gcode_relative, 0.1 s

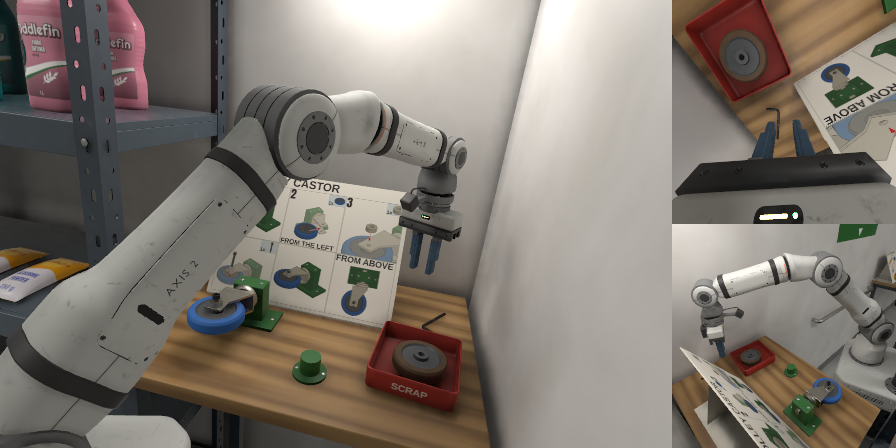R 558 438 151, 0 0 -100, -72 69 0, 24. Base. Camera 290 -273 469, 11 94 -32, 99 -9 10

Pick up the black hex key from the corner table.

G91 G1 X12.1 Y8.0 Z-17.8 A0.0 B-0.1 C-2.2 S24.4
